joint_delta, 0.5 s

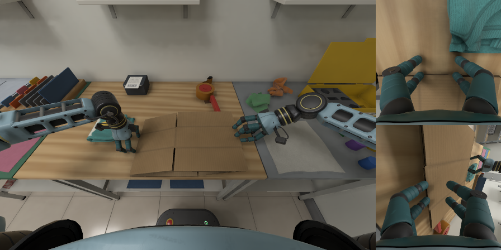R joints 78 81 -88 113 133 -61 -75, 411 -202 89, 0 76 -65, 0 65 76, 33, tips 18 -26 131, 19 23 130, -19 22 131, -19 -26 131. L joints 92 65 -102 119 -95 80 55, 410 246 17, 0 1 -100, 100 0 0, 60, tips 18 38 131, 19 -38 131, -19 -38 131, -19 38 131. Torso joints 625. Base. Head 0 52. Camera 128 0 498, 62 0 -78, 0 -100 0

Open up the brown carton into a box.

R510499511512502495522498t500503499i500500500m500500500r499503500 L499498501500502498504501t500500500i500499500m500500500r500501500 B500500500
